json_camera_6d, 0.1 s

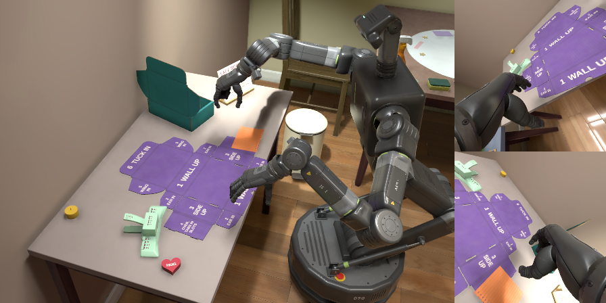R -1 -167 1555, -2 77 64, -100 2 -6, 37, tips 15 9 124, 15 78 125, 6 43 74, -10 40 66, -21 39 60. L 76 139 1304, -8 82 57, 97 19 -14, 84, tips 15 2 125, 21 -97 126, 4 -99 125, -12 -98 122, -28 -99 105. Base. Camera 1861, 2 -77 -64
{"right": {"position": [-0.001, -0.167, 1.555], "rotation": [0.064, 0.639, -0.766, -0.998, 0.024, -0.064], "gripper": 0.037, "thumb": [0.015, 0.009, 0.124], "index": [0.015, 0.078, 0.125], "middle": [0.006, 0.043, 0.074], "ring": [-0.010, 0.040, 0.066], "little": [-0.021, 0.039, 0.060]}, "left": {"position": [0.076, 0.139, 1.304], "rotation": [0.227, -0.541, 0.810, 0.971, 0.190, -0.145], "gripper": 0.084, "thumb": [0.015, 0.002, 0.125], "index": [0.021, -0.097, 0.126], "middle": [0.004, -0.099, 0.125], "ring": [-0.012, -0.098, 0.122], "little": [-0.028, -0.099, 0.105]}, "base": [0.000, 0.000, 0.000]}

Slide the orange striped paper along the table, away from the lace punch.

{"right": {"position": [-0.005, -0.144, 1.571], "rotation": [0.125, 0.635, -0.762, -0.992, 0.058, -0.115], "gripper": 0.022, "thumb": [0.015, 0.020, 0.124], "index": [0.015, 0.067, 0.125], "middle": [0.006, 0.043, 0.074], "ring": [-0.010, 0.040, 0.066], "little": [-0.021, 0.039, 0.060]}, "left": {"position": [0.050, 0.160, 1.282], "rotation": [0.375, -0.441, 0.815, 0.917, 0.307, -0.256], "gripper": 0.070, "thumb": [0.015, -0.012, 0.126], "index": [0.021, -0.090, 0.127], "middle": [0.004, -0.094, 0.125], "ring": [-0.012, -0.098, 0.122], "little": [-0.028, -0.098, 0.105]}, "base": [0.000, 0.000, 0.000]}
